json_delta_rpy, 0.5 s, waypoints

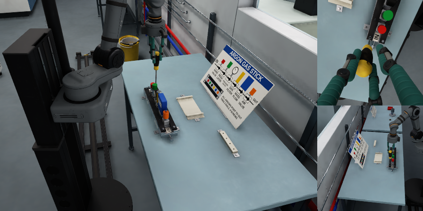R 356 360 224, 0 0 -100, -28 -96 0, 37. Base. Camera 384 -911 846, -1 81 -59, 100 1 0

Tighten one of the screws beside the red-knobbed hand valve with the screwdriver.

{"arm": {"position": {"x": -2.0, "y": 2.0, "z": -8.0}, "rotation": {"roll": 0.3, "pitch": 0.1, "yaw": -7.1}, "grip": 0.22}, "base": {"forward": -0.7, "left": 0.5, "turn_left": 0.0}}
